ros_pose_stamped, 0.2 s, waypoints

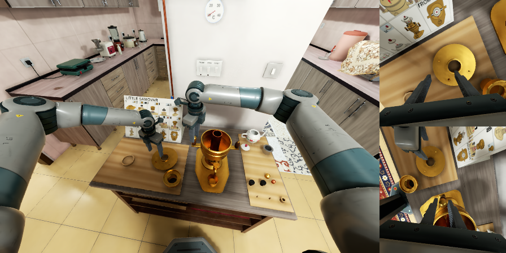R 591 -45 1015, 0 0 -100, 82 -57 0, 32. L 612 184 872, 0 0 -100, -51 -86 0, 74. Camera 140 -3 1515, 73 -3 -68, -4 -100 0
right_pose: {position: {x: 0.5913, y: -0.0447, z: 1.0151}, orientation: {x: -0.886, y: -0.464, z: 0.002, w: 0.001}}
right_gripper: {position: 0.0324}
left_pose: {position: {x: 0.6122, y: 0.1844, z: 0.8723}, orientation: {x: 0.965, y: -0.262, z: 0.001, w: 0.001}}
left_gripper: {position: 0.0745}

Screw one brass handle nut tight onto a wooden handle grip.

right_pose: {position: {x: 0.5913, y: -0.0446, z: 1.0151}, orientation: {x: -0.871, y: -0.491, z: 0.000, w: -0.001}}
left_pose: {position: {x: 0.6122, y: 0.1847, z: 0.8722}, orientation: {x: 0.965, y: -0.262, z: 0.000, w: 0.000}}
